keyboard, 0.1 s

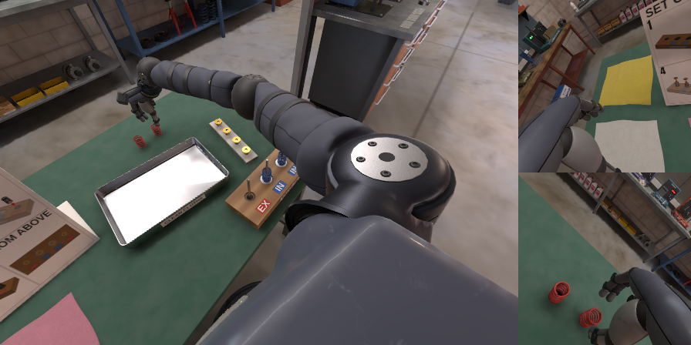R -386 502 579, 0 100 -1, -88 0 47, 46, tips 15 17 124, 23 77 125, 6 78 125, -10 40 66, -21 39 60. L -605 333 -295, 0 100 0, 100 0 -9, 96, tips 15 12 123, 21 -106 124, 4 -106 125, -13 -107 122, -28 -104 102. Base. Head -50 55. Camera 574, 0 82 57, 100 0 0

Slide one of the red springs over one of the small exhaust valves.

-
